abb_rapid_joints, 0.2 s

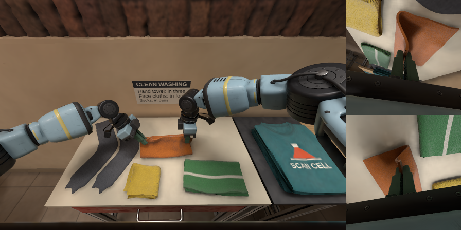R joints 113 12 -122 79 110 -65 -32, 496 -65 910, -11 0 -99, -99 -1 11, 3. L joints 83 41 -82 88 107 -64 -50, 487 127 912, -13 -58 -81, 99 0 -16, 4. Torso joints 484. Base. Head 0 44. Camera 140 0 1411, 72 0 -69, 0 -100 0
T_ROB_R: MoveAbsJ [112.8,11.8,-121.5,79.1,110.4,-65.3,-31.6], vmax, fine, tool0;
T_ROB_R: g_MoveTo 2.9;
T_ROB_L: MoveAbsJ [83.4,41.1,-82.4,87.8,106.7,-64.2,-50.4], vmax, fine, tool0;
T_ROB_L: g_MoveTo 4.3;
Set_torso [484.2];
Set_base [0.0,0.0,0.0];
Set_head [0.0,43.9];

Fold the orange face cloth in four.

T_ROB_R: MoveAbsJ [107.1,6.8,-119.6,62.3,115.0,-71.8,-42.7], vmax, fine, tool0;
T_ROB_R: g_MoveTo 0.7;
T_ROB_L: MoveAbsJ [83.3,33.5,-81.7,71.2,112.2,-71.6,-57.1], vmax, fine, tool0;
T_ROB_L: g_MoveTo 3.2;
Set_base [0.0,0.1,0.0];
